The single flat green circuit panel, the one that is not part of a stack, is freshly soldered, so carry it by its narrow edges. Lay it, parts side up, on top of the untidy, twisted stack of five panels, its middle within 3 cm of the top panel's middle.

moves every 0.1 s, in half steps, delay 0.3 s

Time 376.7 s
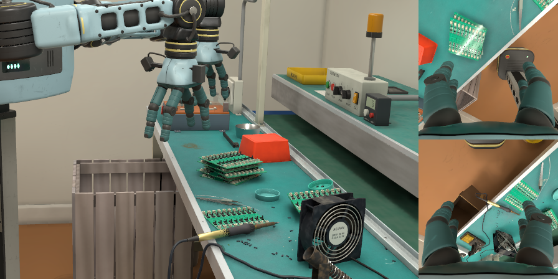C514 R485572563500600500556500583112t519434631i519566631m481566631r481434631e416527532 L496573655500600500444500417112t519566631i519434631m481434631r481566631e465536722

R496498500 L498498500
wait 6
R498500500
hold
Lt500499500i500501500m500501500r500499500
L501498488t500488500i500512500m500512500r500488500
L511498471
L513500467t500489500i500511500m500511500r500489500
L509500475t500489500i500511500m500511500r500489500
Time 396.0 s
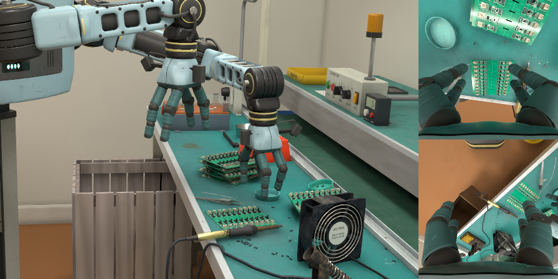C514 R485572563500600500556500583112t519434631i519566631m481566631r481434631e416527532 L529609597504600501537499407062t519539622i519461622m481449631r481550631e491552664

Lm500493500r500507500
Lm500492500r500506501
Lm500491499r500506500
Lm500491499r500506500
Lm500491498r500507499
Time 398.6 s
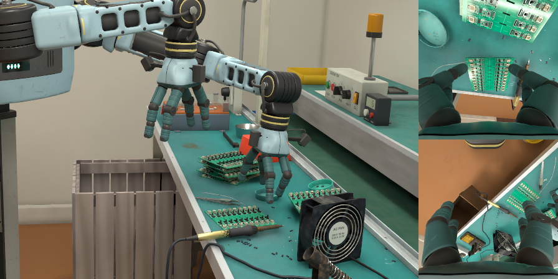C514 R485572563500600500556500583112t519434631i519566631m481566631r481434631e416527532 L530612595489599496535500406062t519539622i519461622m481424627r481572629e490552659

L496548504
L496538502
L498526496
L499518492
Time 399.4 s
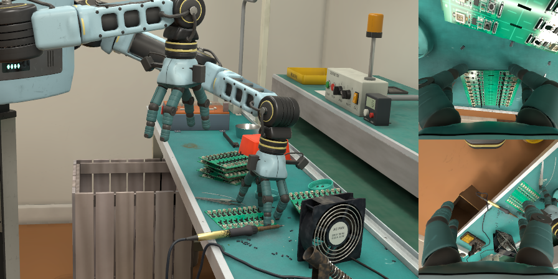C514 R485572563500600500556500583112t519434631i519566631m481566631r481434631e416527532 L530625595489599496535501406062t519539622i519461622m481424627r481572629e488557656

L498506498
L498506498500498500500
L498506500i500501500
hold
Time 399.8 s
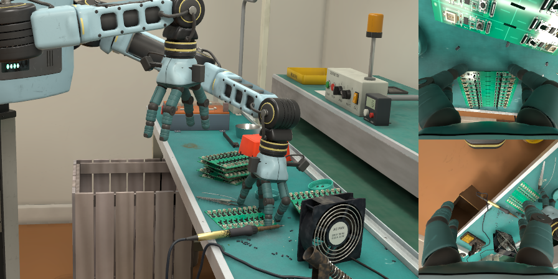C514 R485572563500600500556500583112t519434631i519566631m481566631r481434631e416527532 L530625594489599496535500406062t519538621i519460621m481424627r481572629e488557654

Lr500501500
hold
L494506499
L488506497
L482504494
L479504492
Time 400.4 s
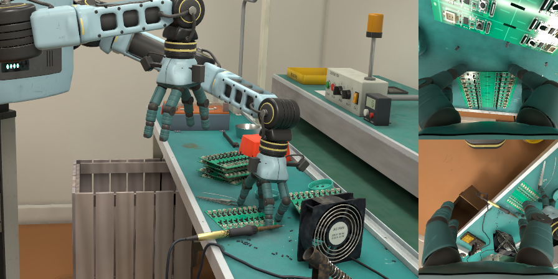C514 R485572563500600500556500583112t519434631i519566631m481566631r481434631e416527532 L530625594490599496536500407062t519538621i519460621m481424627r481572629e488557654

L477504494
L477504494
L480504496
Lr500497500
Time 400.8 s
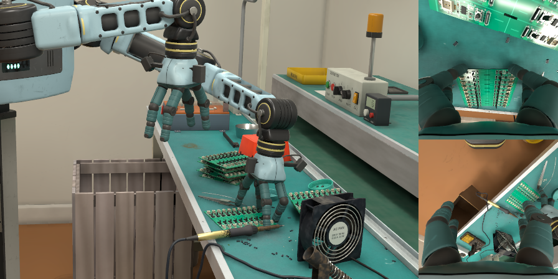C514 R485572563500600500556500583112t519434631i519566631m481566631r481434631e416527532 L529625593490599495536500407062t519538621i519460621m481424627r481573628e488557655

hold
Lr500498500
Lr500496501
Lr500496502
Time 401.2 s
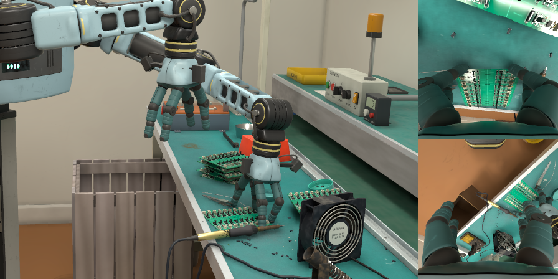C514 R485572563500600500556500583112t519434631i519566631m481566631r481434631e416527532 L526625592490599496536500407062t519539621i519461621m481424627r481572628e488558656

hold
L490504499
L488504499
L488504499
Lr500502500
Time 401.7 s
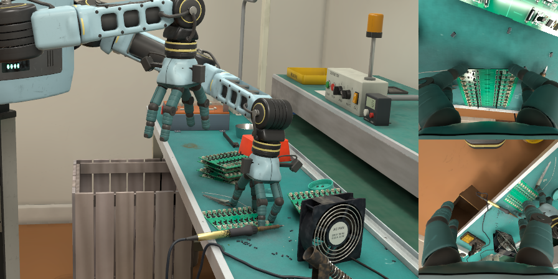C514 R485572563500600500556500583112t519434631i519566631m481566631r481434631e416527532 L526625592490599495536500407062t519539621i519461621m481424627r481571628e488558656

Lr500500501
Lr500498502
Lr500499501
hold
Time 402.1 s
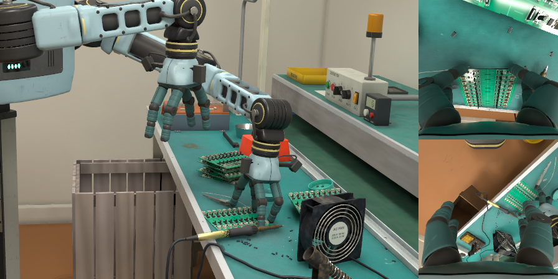C514 R486572563500600500556500583112t519434631i519566631m481566631r481434631e416527532 L526625592490599495536499407062t519540621i519461621m481424627r481572629e488558657

L490502497r500498501
L490500497
L490498497502500496500
L488494497505500486500r500500499
L488492497510500477500
L486490497513500471500r500501498
L486488497513498467500r500500499
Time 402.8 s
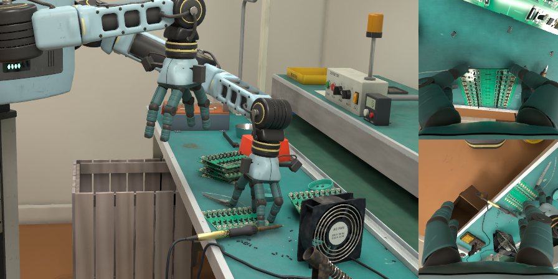C514 R486572563500600500556500583112t519434631i519566631m481566631r481434631e416527532 L526625592491599496536499407061t519539622i519462621m481424627r481572629e488558658

L486488497513498467500
L488488497511498473500r500500501
Li500498500
hold
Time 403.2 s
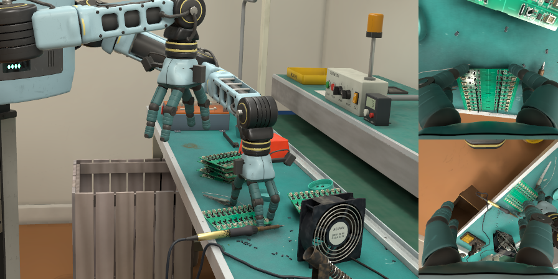C514 R486572563500600500556500583112t519434631i519566631m481566631r481434631e416527532 L526624592508600502535499406061t519539622i519462621m481424627r481572628e489557659

hold
hold
L492498499m500511504r500495501
Lm500508503
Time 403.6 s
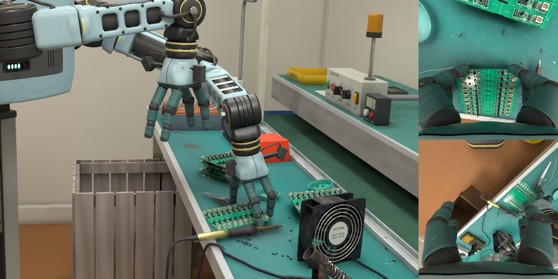C514 R486572563500600500556500583112t519434631i519566631m481566631r481434631e416527532 L526623592517598506535500406061t519539622i519462621m481424627r481572629e489556659

Lm500507502r500495501
Lm500507501r500494501
Lm500507501r500493501
Lm500508501r500492501
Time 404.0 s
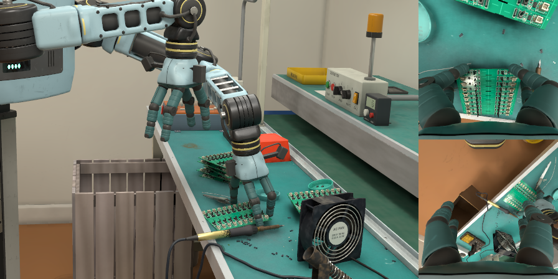C514 R486572563500600500556500583112t519434631i519566631m481566631r481434631e416527532 L526623592517598506535500406061t519539622i519462621m481431629r481568630e489556659

Lm500509502r500490502
hold
hold
L496498500
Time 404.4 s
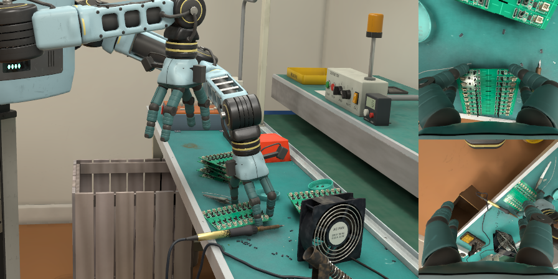C514 R486572563500600500556500583112t519434631i519566631m481566631r481434631e416527532 L526623592517598506535500406061t519539622i519462621m481436630r481565629e489556659

L498498502
hold
hold
L498498500i500499500
hold
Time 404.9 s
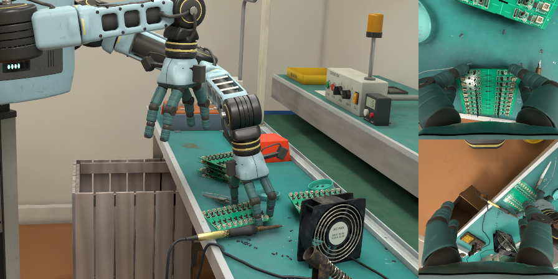C514 R485572563500600500556500583112t519434631i519566631m481566631r481434631e416527532 L526623592517598506535500406061t519539622i519462621m481436630r481565629e489556659

L498498500
L498498500500500498500
hold
hold
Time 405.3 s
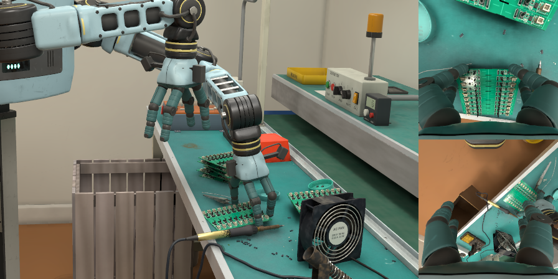C514 R485572563500600500556500583112t519434631i519566631m481566631r481434631e416527532 L526623592517598506536500407062t519539622i519461621m481436630r481565629e489556659

hold
Lm500511502r500488502
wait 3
Lm500512503
hold
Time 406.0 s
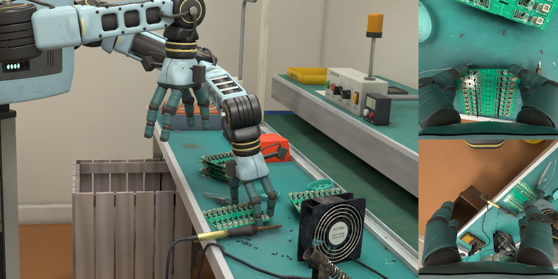C514 R485572563500600500556500583112t519434631i519566631m481566631r481434631e416527532 L526623592518598506536500407062t519539622i519461621m481436629r481564629e489556659

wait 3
L502498502
L506498503
L510496503
L512494501
L510492501
L508488503500500502500
L504482502500500504500
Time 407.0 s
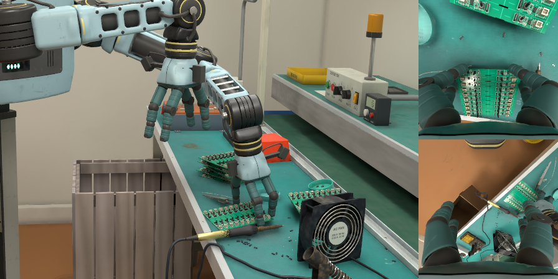C514 R485572563500600500556500583112t519434631i519566631m481566631r481434631e416527532 L527623592518598506536500407062t519539622i519461621m481436629r481564629e489556659

L502476502497500508500
L500468502497500510500
L500464504495500512500
L499458508495500514500
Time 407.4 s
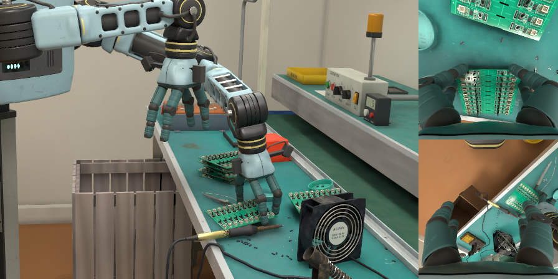C514 R485572563500600500556500583112t519434631i519566631m481566631r481434631e416527532 L529621593516599506536500407062t519539622i519461621m481436629r481564629e489555659

L499456512495500514500
L498456520495500514500
L498460522497500512500
L498472518
